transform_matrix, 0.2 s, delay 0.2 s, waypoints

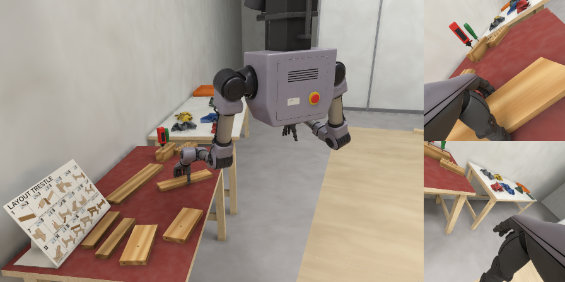R 498 -372 176, 0 0 -100, 100 0 0, 96, tips 15 -12 123, 26 105 124, 5 106 125, -16 106 122, -40 102 103. L 553 295 18, 0 0 -100, -99 -12 0, 74, tips 15 -1 126, 24 -90 126, 5 -90 125, -15 -90 122, -36 -86 109. Base. Camera -948 657 801, 88 -32 -34, -35 -93 -6
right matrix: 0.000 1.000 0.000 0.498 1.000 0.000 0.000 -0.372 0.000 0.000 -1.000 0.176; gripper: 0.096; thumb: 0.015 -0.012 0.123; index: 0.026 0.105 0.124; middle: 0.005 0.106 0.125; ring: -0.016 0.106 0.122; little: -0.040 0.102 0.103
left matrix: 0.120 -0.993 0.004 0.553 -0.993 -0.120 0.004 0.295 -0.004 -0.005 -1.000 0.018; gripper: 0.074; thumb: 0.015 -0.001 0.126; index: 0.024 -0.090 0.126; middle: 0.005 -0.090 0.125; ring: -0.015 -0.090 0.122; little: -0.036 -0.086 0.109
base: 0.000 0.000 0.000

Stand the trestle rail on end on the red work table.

right matrix: 0.000 1.000 0.000 0.498 1.000 0.000 0.000 -0.373 0.000 0.000 -1.000 0.176
left matrix: 0.121 -0.993 0.004 0.553 -0.993 -0.121 -0.002 0.295 0.003 -0.003 -1.000 0.038; gripper: 0.059; thumb: 0.018 -0.049 0.120; index: 0.022 -0.063 0.123; middle: 0.005 -0.075 0.123; ring: -0.014 -0.082 0.122
